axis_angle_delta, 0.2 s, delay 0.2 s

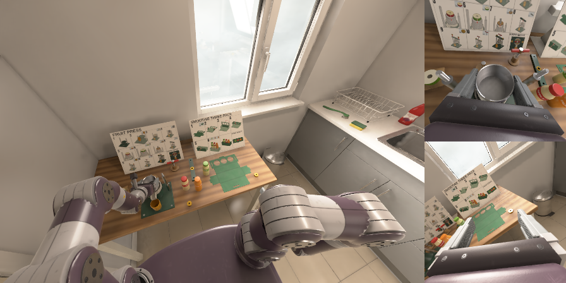R 210 -405 216, 92 -25 -29, -33 -90 -29, 94. L 515 166 156, 79 -18 -59, -22 -98 0, 74. Base. Camera 17 -29 874, 67 -24 -71, -34 -94 0

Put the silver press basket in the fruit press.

right position: 0.0 0.0 0.0
left position: 0.0 0.0 -1.6; rotation: 0.04 -0.91 0.41 0.1; gripper: 6.9
base: 0.0 0.0 0.0
